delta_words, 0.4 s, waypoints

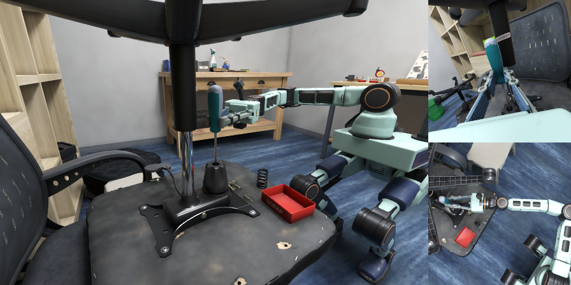R 10 114 491, -49 0 -87, -87 -2 49, 21. Base. Camera 886, 0 33 94, 100 0 0

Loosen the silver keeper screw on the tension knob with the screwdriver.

R left 5 down 4 away 1 ccw 21 close 21 B500500500
